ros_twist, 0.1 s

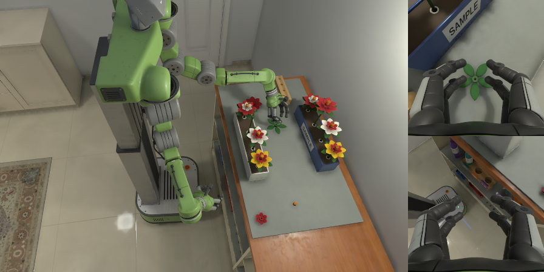R 258 -354 105, 37 50 -78, 80 -59 0, 53, tips 18 -34 147, 18 35 147, -18 34 147, -18 -34 147. L 672 70 96, 40 -47 -79, -76 -65 0, 35, tips 18 26 146, 18 -25 146, -18 -26 147, -18 26 147. Base. Camera 179 -794 1314, 5 53 -85, 100 -6 2

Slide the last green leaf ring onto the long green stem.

right_twist: {linear: {x: 0.000, y: 0.000, z: 0.000}, angular: {x: 0.00, y: 0.00, z: 0.00}}
right_gripper: {position: 0.052}
right_thumb: {thumb_x: 0.000, thumb_y: 0.000, thumb_z: 0.000}
right_index: {index_x: 0.000, index_y: 0.000, index_z: 0.000}
right_middle: {middle_x: 0.000, middle_y: 0.000, middle_z: 0.000}
right_ring: {ring_x: 0.000, ring_y: 0.000, ring_z: 0.000}
left_twist: {linear: {x: 0.005, y: 0.000, z: -0.106}, angular: {x: 0.00, y: 0.00, z: 0.00}}
left_gripper: {position: 0.035}
left_thumb: {thumb_x: 0.000, thumb_y: 0.000, thumb_z: 0.000}
left_index: {index_x: 0.000, index_y: 0.000, index_z: 0.000}
left_middle: {middle_x: 0.000, middle_y: 0.000, middle_z: 0.000}
left_ring: {ring_x: 0.000, ring_y: 0.000, ring_z: 0.000}
cmd_vel: {linear: {x: 0.000, y: 0.000}, angular: {z: 0.00}}
